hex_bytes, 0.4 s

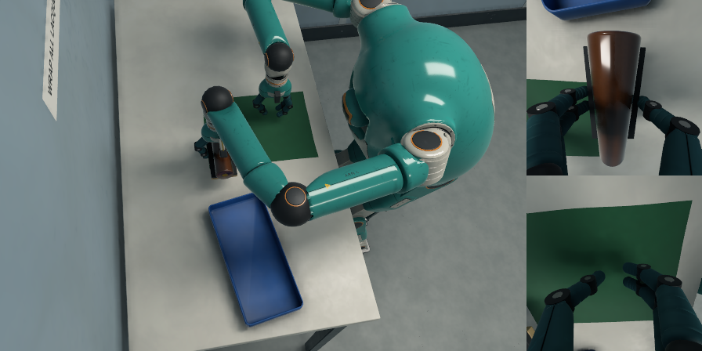R 84 1151 810, -1 100 1, 99 1 13, 24, tips 0 -22 146, 12 20 147, -12 20 147. L -61 1122 644, 0 100 0, -99 0 -14, 65, tips 0 40 145, 12 -42 147, -12 -41 147. Base. Camera 1197, 4 89 46, 100 -5 0

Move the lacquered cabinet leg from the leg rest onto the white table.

800800800800800800CE1800800800800800800800800800A79B038017FC7F87B69B2800800800800800800800800800800800800
